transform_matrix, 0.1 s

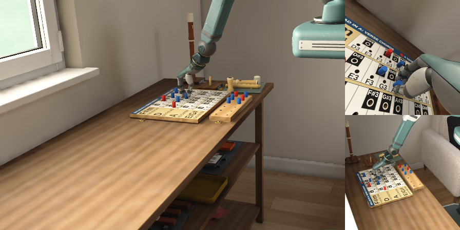R 679 -133 822, 0 0 -100, 97 -24 0, 7, tips 15 34 124, 24 57 126, 7 56 125. Base. Camera -202 1444 1318, 49 -81 -31, -86 -50 -7
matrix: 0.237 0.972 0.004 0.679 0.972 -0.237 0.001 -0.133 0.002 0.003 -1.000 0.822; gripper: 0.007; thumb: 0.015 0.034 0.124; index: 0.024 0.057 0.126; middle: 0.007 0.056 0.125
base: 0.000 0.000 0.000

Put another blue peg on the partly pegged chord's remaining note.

matrix: 0.237 0.971 0.002 0.679 0.971 -0.237 0.001 -0.133 0.002 0.002 -1.000 0.821; gripper: 0.000; thumb: 0.015 0.035 0.124; index: 0.024 0.056 0.126; middle: 0.007 0.055 0.125
